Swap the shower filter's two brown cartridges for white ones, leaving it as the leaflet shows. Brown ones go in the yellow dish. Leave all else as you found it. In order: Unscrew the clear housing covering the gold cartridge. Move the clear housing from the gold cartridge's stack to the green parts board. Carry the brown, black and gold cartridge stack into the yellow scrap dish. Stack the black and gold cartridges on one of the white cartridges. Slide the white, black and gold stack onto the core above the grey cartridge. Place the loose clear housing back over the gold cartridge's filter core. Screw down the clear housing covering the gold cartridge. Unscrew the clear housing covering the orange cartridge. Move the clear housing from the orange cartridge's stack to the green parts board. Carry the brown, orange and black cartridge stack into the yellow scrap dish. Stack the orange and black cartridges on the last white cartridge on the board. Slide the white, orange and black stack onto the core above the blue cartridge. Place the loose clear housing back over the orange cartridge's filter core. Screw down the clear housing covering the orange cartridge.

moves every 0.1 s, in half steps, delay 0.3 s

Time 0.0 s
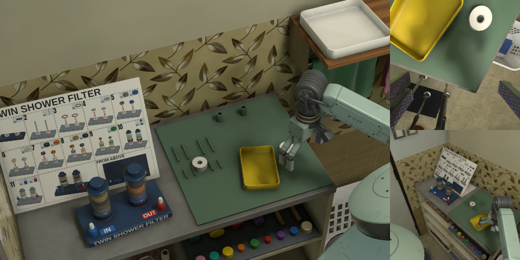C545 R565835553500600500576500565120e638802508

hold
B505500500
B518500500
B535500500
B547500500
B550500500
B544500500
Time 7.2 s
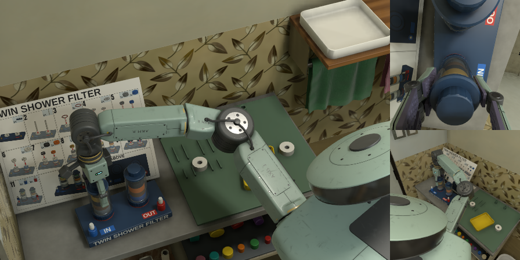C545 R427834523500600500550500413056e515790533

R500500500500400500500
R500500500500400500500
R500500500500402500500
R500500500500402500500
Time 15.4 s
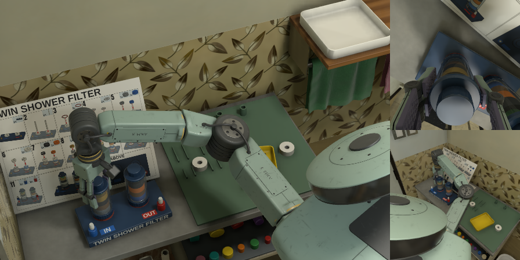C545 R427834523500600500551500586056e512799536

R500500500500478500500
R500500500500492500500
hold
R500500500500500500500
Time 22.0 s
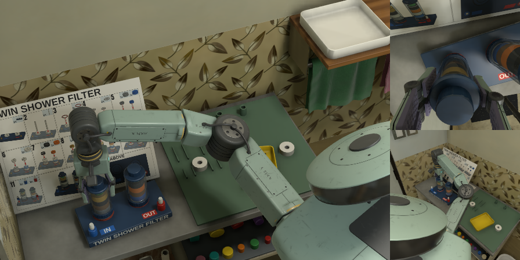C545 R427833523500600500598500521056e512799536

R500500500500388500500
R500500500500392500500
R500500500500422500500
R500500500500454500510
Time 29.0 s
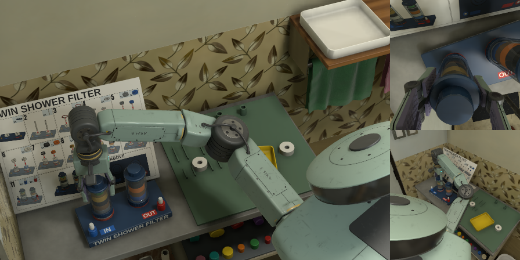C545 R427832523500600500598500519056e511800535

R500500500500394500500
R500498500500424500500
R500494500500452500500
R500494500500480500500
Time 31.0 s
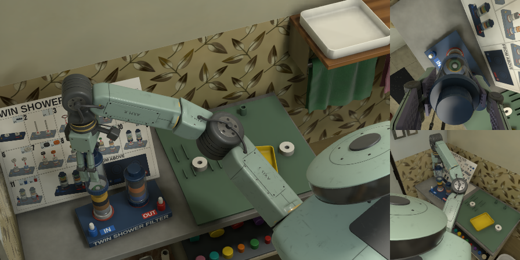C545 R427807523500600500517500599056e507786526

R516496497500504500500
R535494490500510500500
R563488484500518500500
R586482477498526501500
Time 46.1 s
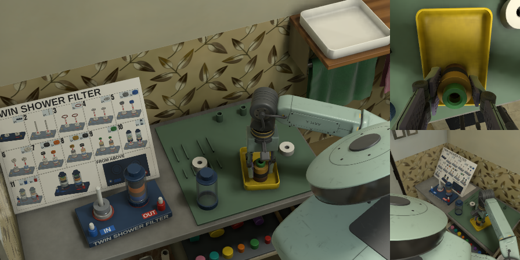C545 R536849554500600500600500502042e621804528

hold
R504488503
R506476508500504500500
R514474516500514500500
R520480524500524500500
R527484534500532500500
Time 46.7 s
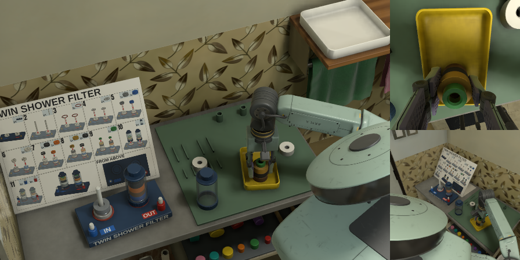C545 R536849555500600500600500502042e621804528

R531486538500536500500
R534486539502538499500
R534488539502536499500
R535488541502536499500e505480487
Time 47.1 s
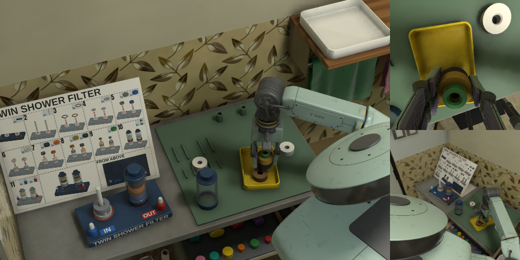C545 R540844558500600500599500490042e622801526

R532488540500536500500
R532486540500536500500
R534488539500536500500
R534488539502536499500
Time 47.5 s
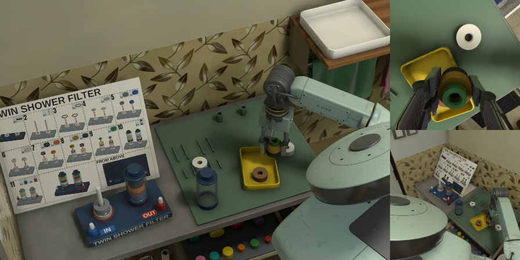C545 R547842567500600500593500464042e624799523

R530488535502532499500
R522490527502526499500
R513494518500516500500
R507498510
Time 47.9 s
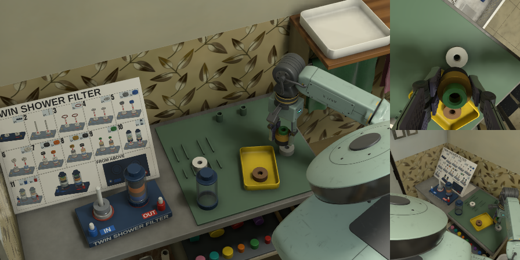C545 R554839576500600500578500438042e624796522

R504500503500502500500
hold
hold
R498514496500504500500
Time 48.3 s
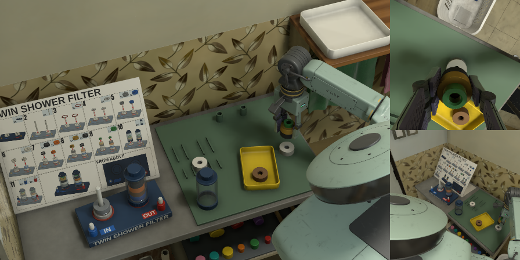C545 R558837581500600500569500428042e624795522

R499530494500508500500
R501548493500508500500
R502554495
R499548498500502500500
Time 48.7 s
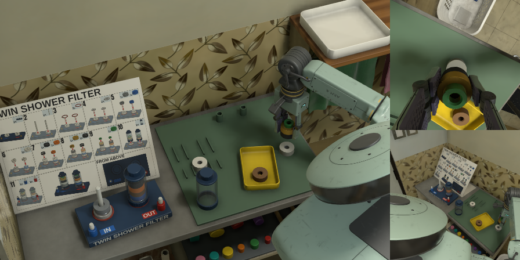C545 R558838580500600500569500427042e624795521

R500530500
R500514500
R500504500500500500512
R500502500
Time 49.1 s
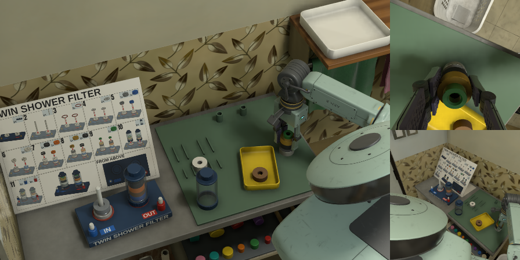C545 R558848579500600500566500425042e626799521

hold
hold
hold
hold
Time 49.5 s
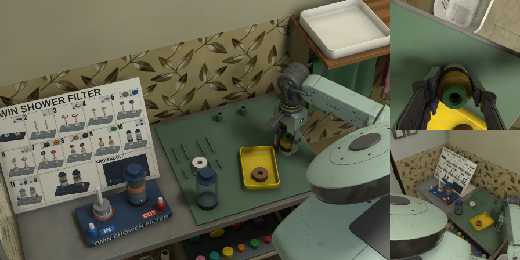C545 R558850579500600500565500424043e626800521

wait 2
R500508500
R498516501
R498520501
R500518500
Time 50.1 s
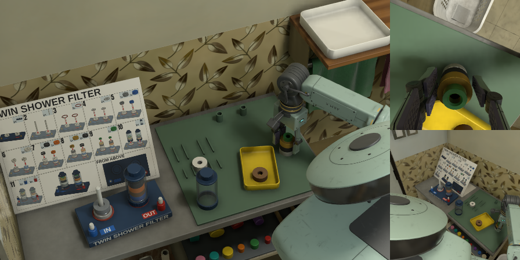C545 R558851579500600500565500424054e626800521

R500512500
hold
hold
R500500500500500500480
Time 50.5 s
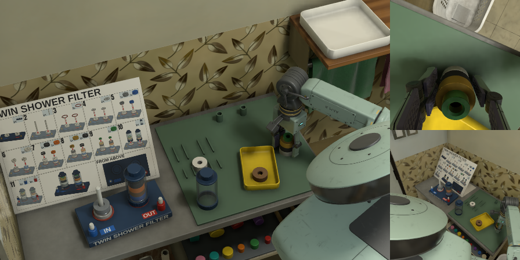C545 R558854579500600500565500424054e627802522

hold
hold
hold
hold
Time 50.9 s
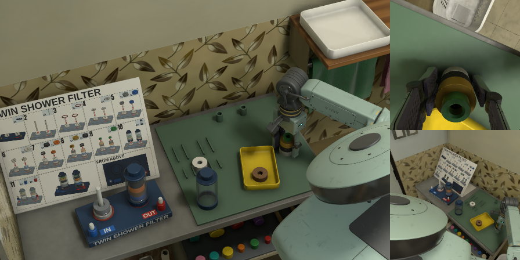C545 R558855579500600500565500424051e627802522

hold
hold
hold
hold
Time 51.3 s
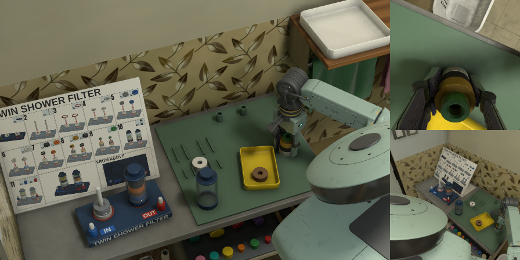C545 R558855579500600500565500424042e627802522

hold
R500484500
R500464500
R500432500
R500408500
R497394499
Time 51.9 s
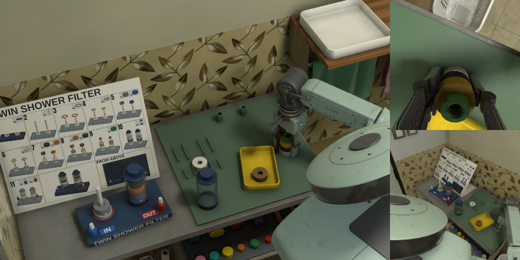C545 R558854579500600500565500424042e627802522

R491394495
R473398489500498500500e468464513
R453408480500496500500e462488531
R429430471499488498500e453492540
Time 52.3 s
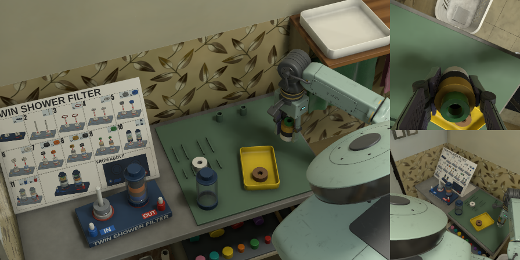C545 R558839579500600500565500424042e624794521

R412456464499480498500e448496544
R401478458500478500500e444494542
R398492457498480501500
R398500457498482501500
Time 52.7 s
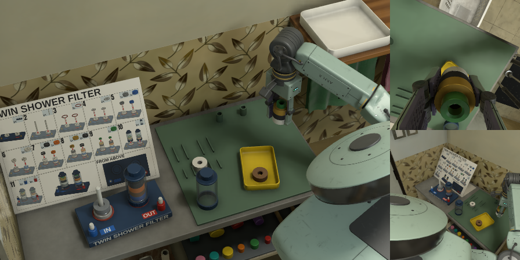C545 R549817575500600500569500427042e616789526

R398500457500480500500
R400500456501480502500
R400500456501482502500
R400500456499482503500
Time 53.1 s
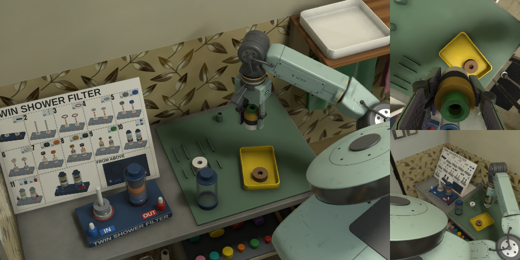C545 R528814567501600500579499438042e604787534

R398500457498482501500
R398500457500480500500
R398500457501480502500e415484511
R400500456501482502500
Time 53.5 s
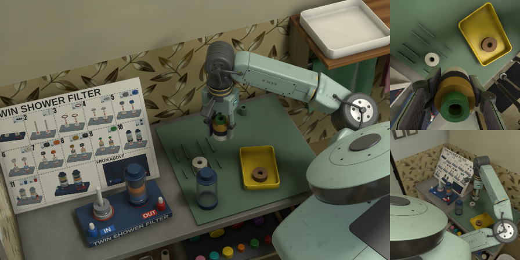C545 R506814557501600500587499450042e589784540

R400500456501482502500
R400500456501482502500
R395500456499480503500
R395500456501480502500
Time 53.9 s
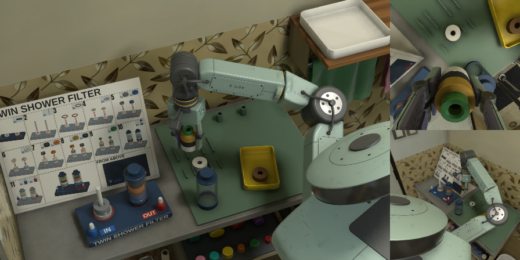C545 R487814549501600500592499461042e569781543

R398500457501480502500
R397500455501482502500
R397500455501482502500
R396500458501480502500
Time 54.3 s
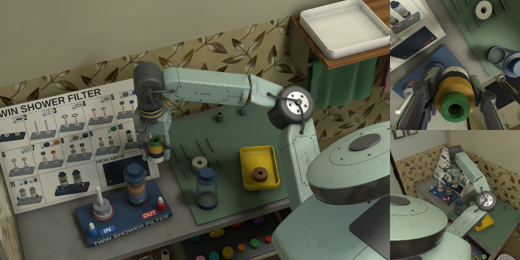C545 R466814540501600500597499474042e549781542

R399502459501480502500
R415510465501482502500
R431520471501484502500
R457528485501488502500
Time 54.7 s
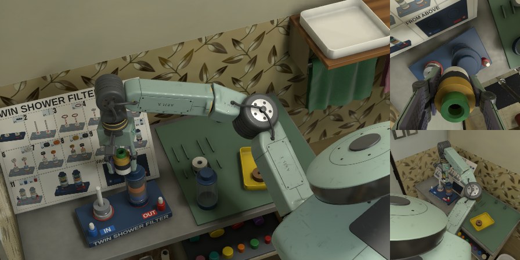C545 R441814529501600500599499490042e526782536

R482532495501492502500
R496522502
hold
hold
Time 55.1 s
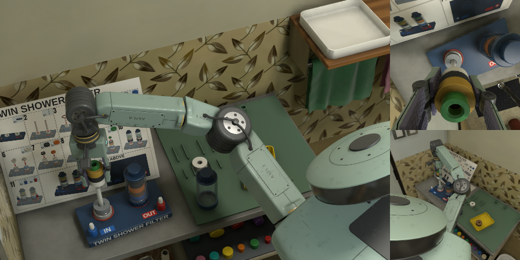C545 R427818523501600500600499501042e512785529

hold
R502510499
R502520499
R503524501
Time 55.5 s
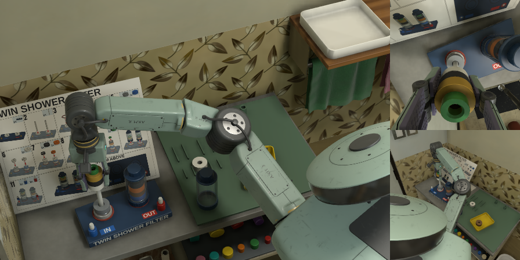C545 R426821523500600500600500503042e512787530

R500524500
R500532500
R500540500
R500546500
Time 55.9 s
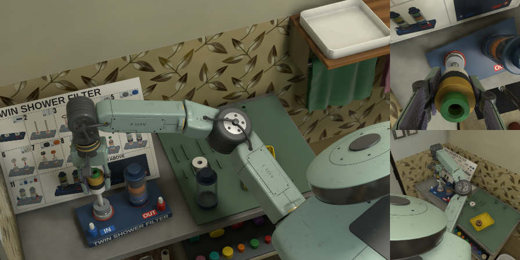C545 R427825523500600500600500503042e513788531

R501548502
R500542500
R502534499
R500526500
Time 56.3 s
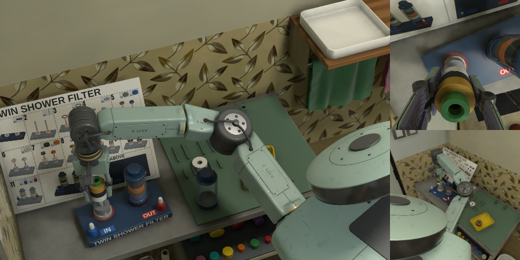C545 R427833523500600500600500503042e514791534

R500522500
R500514500
R500506500
hold
